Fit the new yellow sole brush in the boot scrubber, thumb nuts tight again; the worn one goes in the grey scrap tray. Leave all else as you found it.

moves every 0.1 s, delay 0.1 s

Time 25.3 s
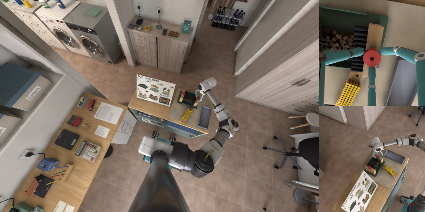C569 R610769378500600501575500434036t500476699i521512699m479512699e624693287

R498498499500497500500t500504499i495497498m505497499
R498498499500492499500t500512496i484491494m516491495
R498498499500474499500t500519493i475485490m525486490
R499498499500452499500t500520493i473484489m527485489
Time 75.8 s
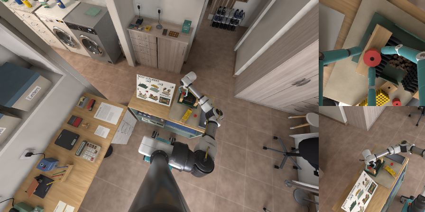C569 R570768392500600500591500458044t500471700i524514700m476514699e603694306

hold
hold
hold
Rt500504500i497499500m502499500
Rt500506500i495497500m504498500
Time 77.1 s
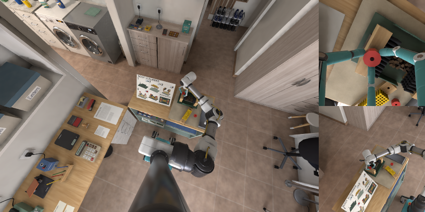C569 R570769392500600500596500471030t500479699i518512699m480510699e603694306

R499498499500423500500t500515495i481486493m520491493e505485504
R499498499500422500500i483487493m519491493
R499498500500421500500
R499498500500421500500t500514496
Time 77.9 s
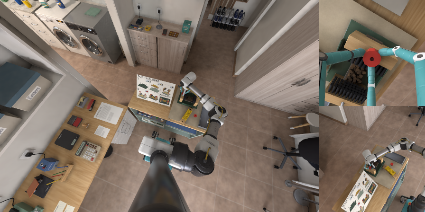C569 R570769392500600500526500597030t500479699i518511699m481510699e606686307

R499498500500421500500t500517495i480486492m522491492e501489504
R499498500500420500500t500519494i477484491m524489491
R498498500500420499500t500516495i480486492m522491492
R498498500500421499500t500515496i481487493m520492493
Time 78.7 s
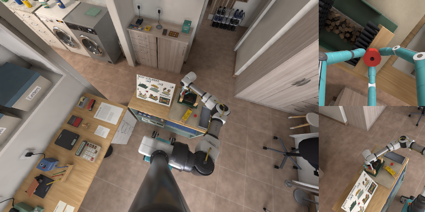C569 R570769392500600500402500518030t500479699i519511699m482511699e607680309

R498498499500421499500t500517495i478485491m522489492
R498498499500420499500t500514496i482488493m518492494e500493502
R498498499500420499500
R498498499499420500500
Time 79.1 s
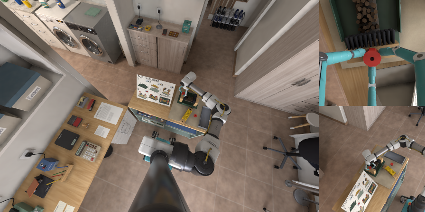C569 R570769392500600501420501440030t500479699i519511699m481511699e607678309

R499498499499421500500
R499498499500425500500e500493502
R499498499500444500500
hold
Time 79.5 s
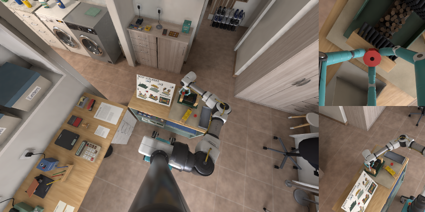C569 R570768392500600500490500401030t500479699i519511699m481511699e607676310

R499498499500485499500
hold
hold
hold
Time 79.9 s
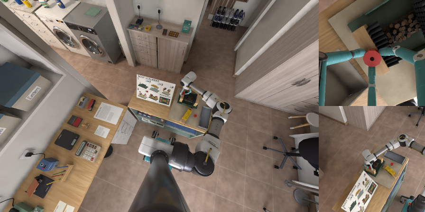C569 R570768392500600500519500402030t500479699i519511699m481511699e607674310

Rt500510497i486490495m514493495
R499498499501501500500t500504499i495497499m505498499
Rt500499500i501500500m500501500
R499498499500505500500t500499500i501501500m499501500
R499498499500524500500t500498500i502501500m499501500
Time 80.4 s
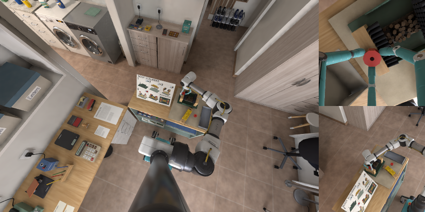C569 R570768392500600500519500402033t500478699i520512699m480511699e607674310

R499499499500546500500t500498500m499501500
R499499499500565500500t500497500i503501500m498501500
R499499499500574501500i503501500m498501500e500506498
R498499499500578501500t500498500i502501500m498501500
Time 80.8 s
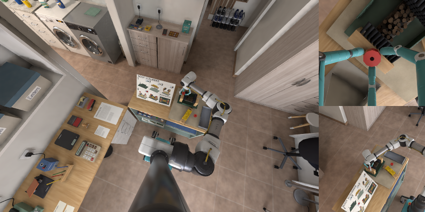C569 R571768392500600500483500401038t500475699i522513700m478513699e607676310

R498499499500579500500t500498500i501501500m498501500
R498499499500579500500
R498499500500579500500e498507499
R499499499500580500500
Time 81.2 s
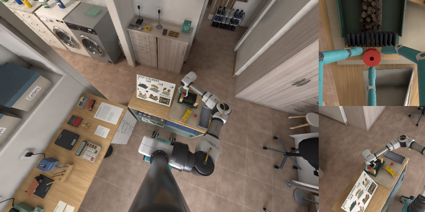C569 R570768392500600500417500445043t500472699i524514700m476514699e607678309

R499499499500580500500
R499498499500580500500e498507500
R499499499500579500500
R499499499501579500500
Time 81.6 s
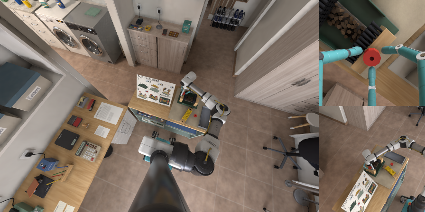C569 R570768392500600500403500525044t500472699i524514700m476514699e607680309

R498499499500579500500e498509498
R499499499500580500500
R499498500500580500500
R498499499500580500500e497509498
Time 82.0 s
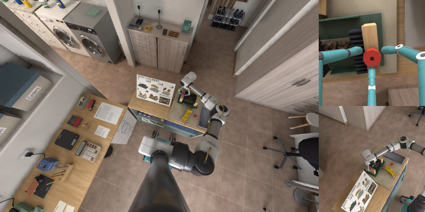C569 R570768392500600500453500588044t500472699i524514700m476514699e606683308

R499499499501580500500
R499499499501579500500
R499499499501579500500e497512498
R499499499500579500500
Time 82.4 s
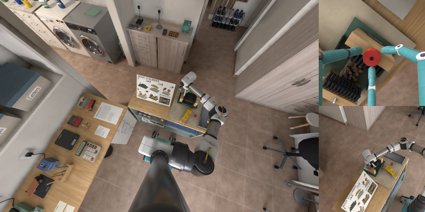C569 R570768392500600500534500594044t500472699i524514700m476514699e606686307

R498498500500580500500e495511499
R498499499500580500500
R499499499501580500500
R499499499501579500500e495513498
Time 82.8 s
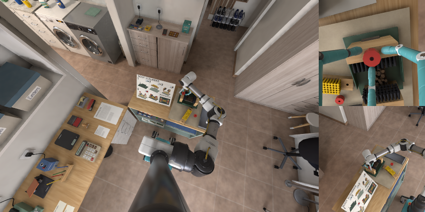C569 R570768392500600500592500539044t500472699i524514700m476514699e605689307

R499499499501576500500
R498498500500556500500
R498499499500534500500
hold
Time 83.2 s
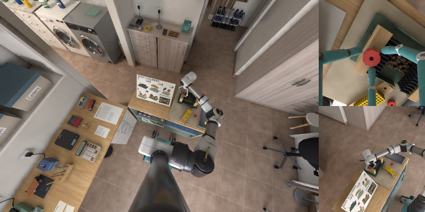C569 R570768392500600500593500462044t500472699i524514700m476514699e603693306

hold
hold
hold
Rt500502500i497499500m502499500
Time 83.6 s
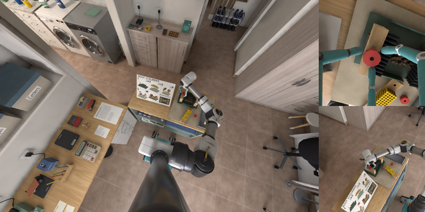C569 R570768392500600500587500451044t500472699i524514700m476514699e603694306

R499499499500499500500t500504500i495497500m504498500
R499499499500498500500m504498500
Rt500504500i496497500m504498500
R498499500500497500500t500504500m503498500
R498499500500492500500t500502500i495497499m504497499
